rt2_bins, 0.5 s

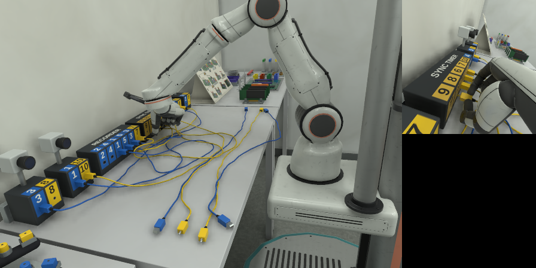R 660 -89 32, 40 -23 -89, -4 -97 24, 1, tips 24 50 154, 26 81 156, 9 64 89, -14 61 80, -31 59 72. Base. Camera 86 891 429, 35 -87 -36, -94 -34 -8

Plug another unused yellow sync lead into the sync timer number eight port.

0 133 128 128 128 128 128 255 128 128 128 128 128 128 128 128 128 128 128 128 128 128 128 128 128 128
